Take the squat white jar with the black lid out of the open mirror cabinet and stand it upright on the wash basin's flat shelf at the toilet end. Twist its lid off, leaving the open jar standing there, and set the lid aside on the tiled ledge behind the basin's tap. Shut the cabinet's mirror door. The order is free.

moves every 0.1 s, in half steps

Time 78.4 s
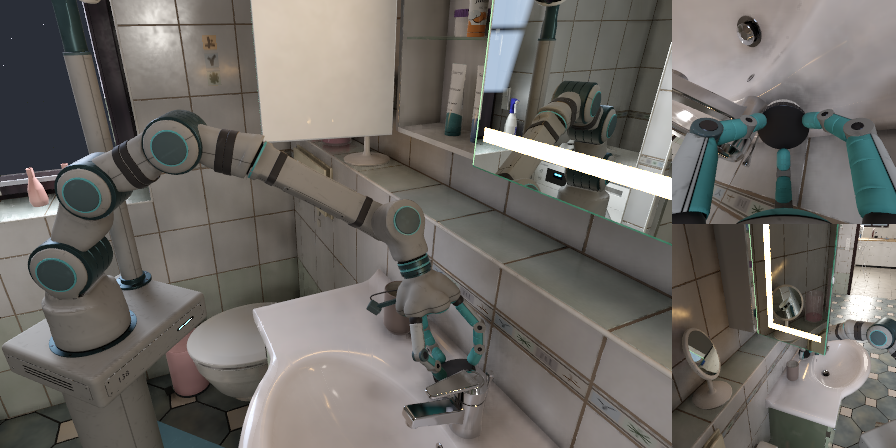C524 R549641408534587465565505576060t500462678i535519678m464520679e425542443

R426464528
R410470525503504501500
R412474529510528501500
R422480537520554502500
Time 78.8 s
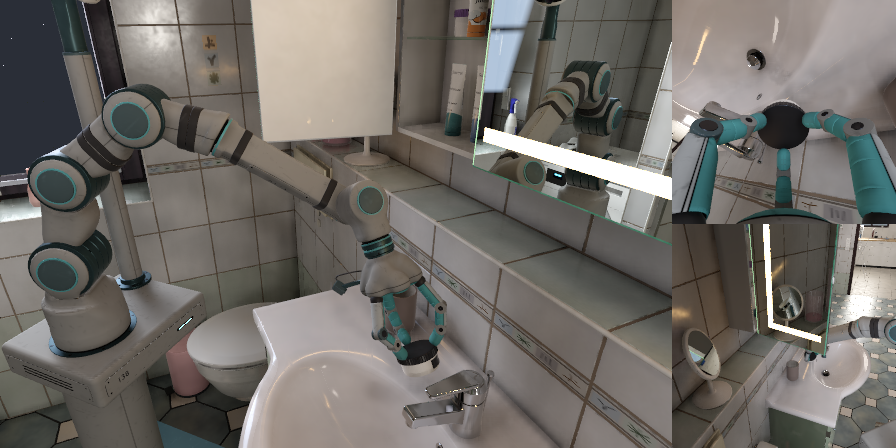C524 R531634414532588465572502570060t500462678i535519678m464520679e409531444

R438490541529574502500
R454494541534586503500
R462498541535588505500
R462498541534588503500
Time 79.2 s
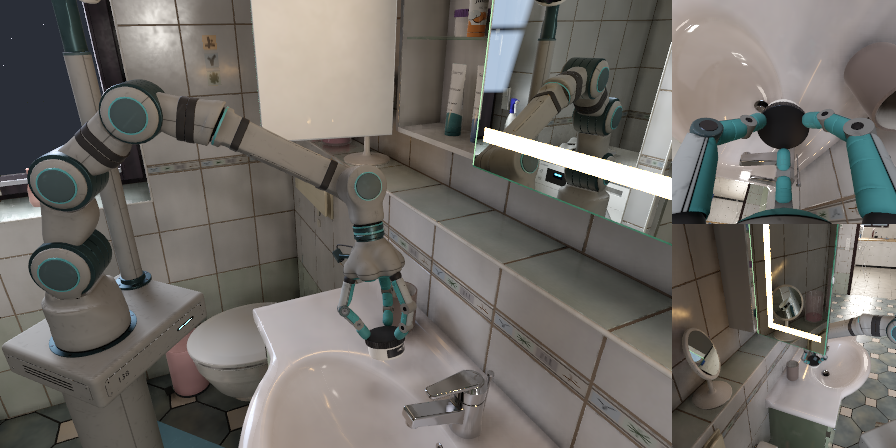C524 R519632423512596474598492515060t500462678i535519678m464520678e409530446

R459498541534590503500
R459498541533590501500
R456500544530592499500
R456502547522592498500
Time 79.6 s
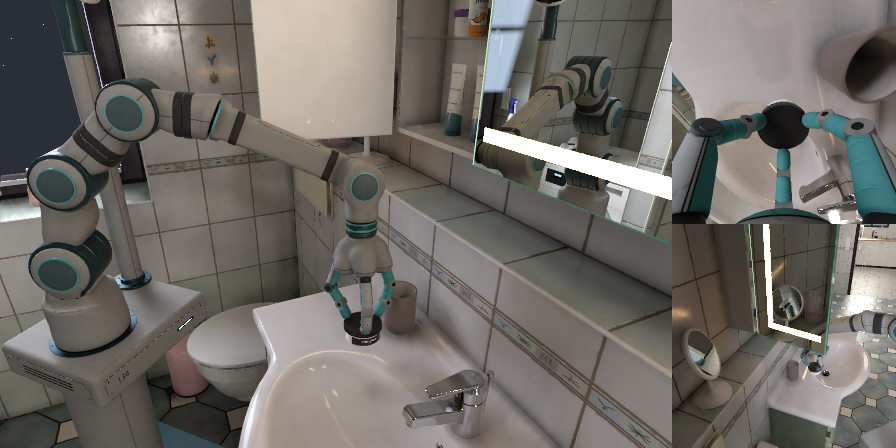C524 R509633433502600493585495447060t500462678i535519678m464520678e407528445

R454506548513590499500
R454508548507588500500t500519492i475486488m526486487
R457508549504584500500
R458508548503582501500
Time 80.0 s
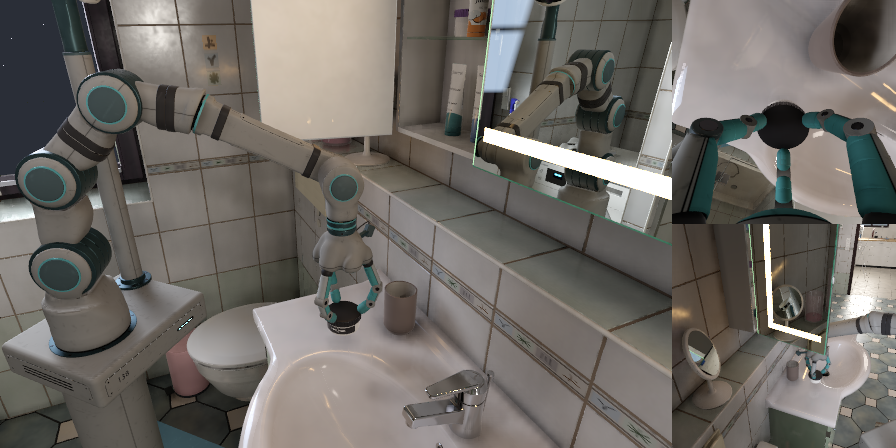C524 R499634444501600499533499406060t500462678i535519678m464520678e399525446

R458510548503582501500
R458510548502582499500
R456508547500582500500
R456508547501582502500
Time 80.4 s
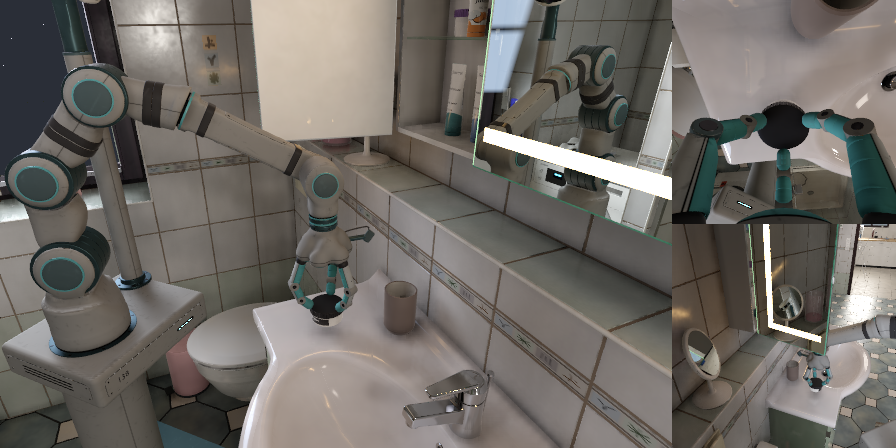C524 R490637455501600499471500404060t500462678i535519678m464520678e392522448

R459510545503580501500
R467520538503564501500
R476532526500544500500
R487534513501524502500
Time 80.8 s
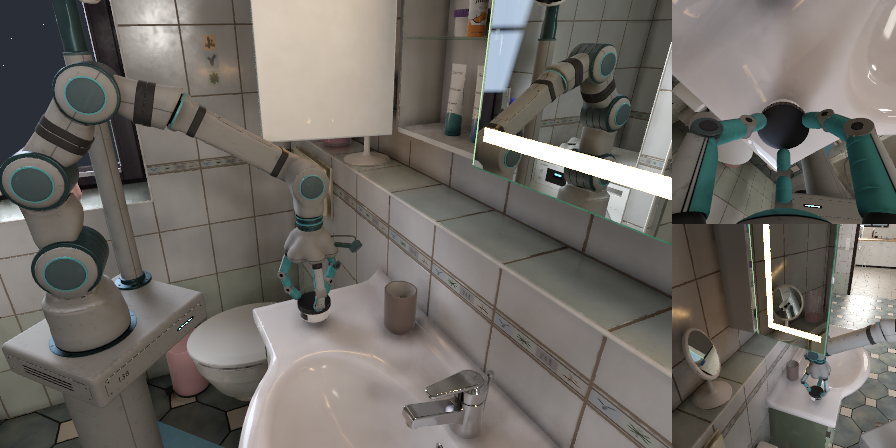C524 R482642463501600500429500429060t500462678i535519678m464520678e388522449

R496528505
R500516500
hold
hold
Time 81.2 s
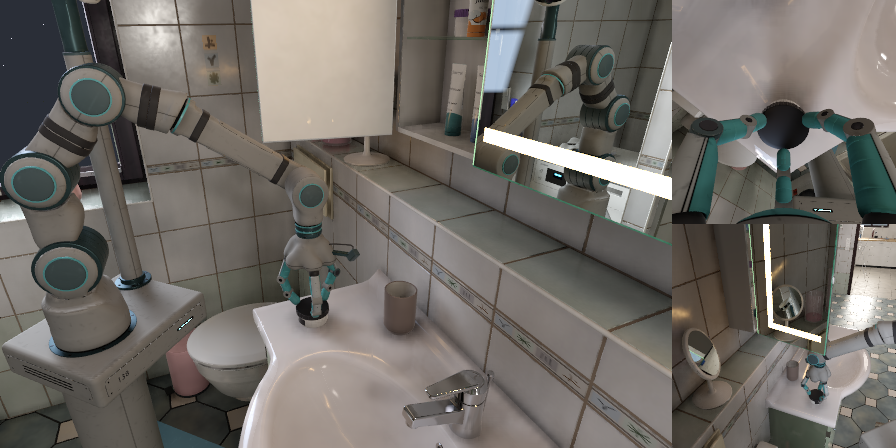C524 R482645463500600500427500432060t500462678i535519678m464520678e390522450

R499510498
R496516498
R495524499
R492530498499496498500
R492530498500480500500
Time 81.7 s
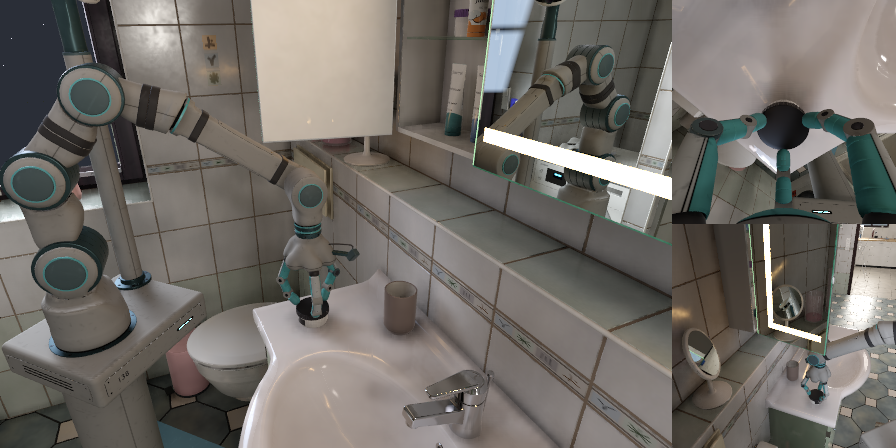C524 R482645463500600500429500430060t500462678i535519678m464520678e389522450

R492530498500460500500
R492530498500434500500
R490530499500414500500
R490530499500406500500
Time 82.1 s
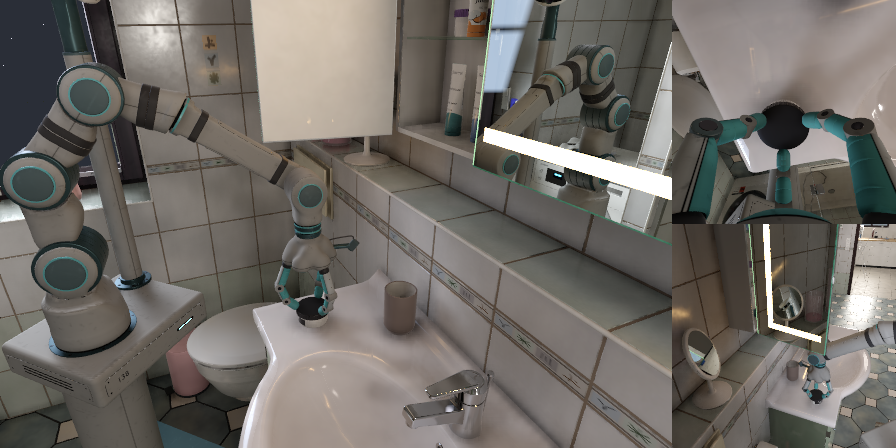C524 R482645463501600500474501403060t500462678i535519678m464520677e389522449

R490532499498404501500
R490532499498404501500
R489532497501406502500
R489532497501406502500
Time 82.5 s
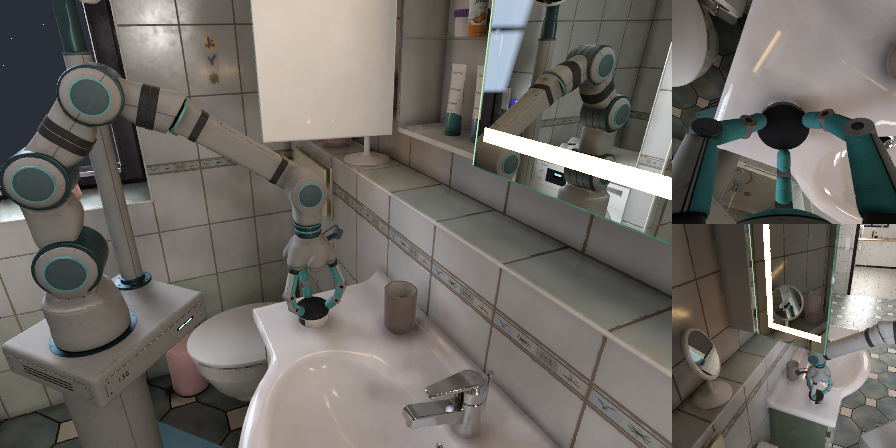C524 R482645463501600501544500410060t500462678i535519678m464520677e389522450

R489532497498404501500
R489532497498404501500
R488532495499404503500
R490532494499404503500
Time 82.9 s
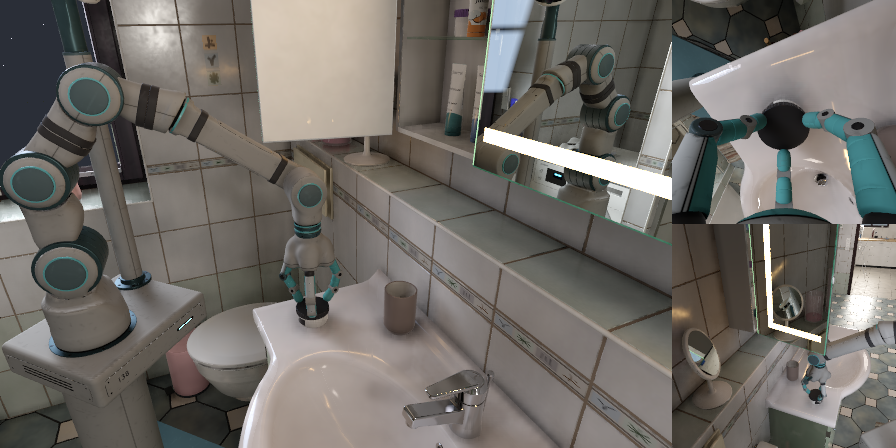C524 R482645464501600501592499462060t500462677i535520678m464520677e389522450

R490532494499404503500
R488532495498406501500
R488532495498406501500
R490532494497404502500
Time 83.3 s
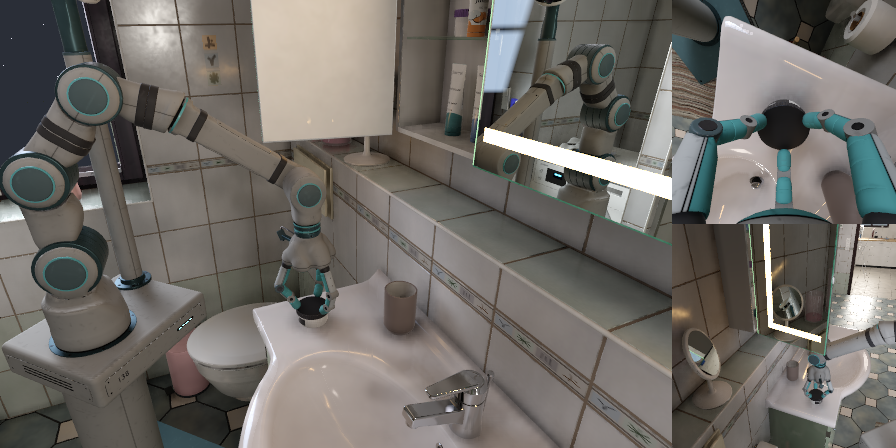C524 R482645464501600501595498531060t500462677i535520678m464521678e389522449

R490532494497404502500
R490532494499404503500
R491532493498404501500
R492532495497404502500
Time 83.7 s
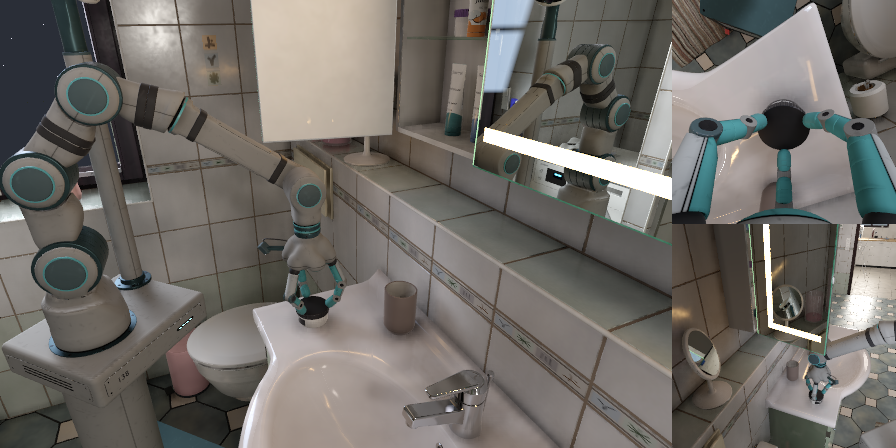C524 R482645464501600501550498586060t500463677i535521678m464521678e389522449

R492534495497404502500
R492534495498406501500
R492534495498406501500
R492534495497404499500
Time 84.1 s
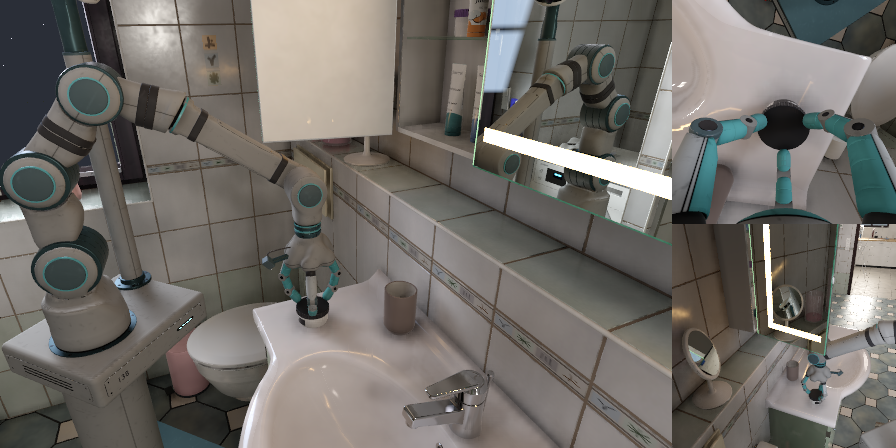C524 R482645464501600501481499598060t500463677i534521677m464520678e389522449

R491534496497404499500
R491534496497404502500
R492534495497404502500
R495524496498428501500
